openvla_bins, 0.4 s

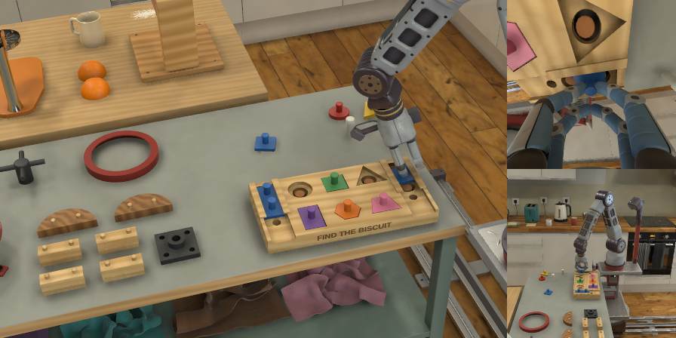R 331 -11 1697, 38 70 60, -7 -62 78, 9, tips 19 -14 146, 18 12 147, -18 4 144, -18 -7 144. Base. Camera 1126, -5 -78 -62

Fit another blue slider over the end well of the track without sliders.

126 122 136 128 129 127 0 128 128 128 128 128 128 128 128 128 128 128 128 128 128 128
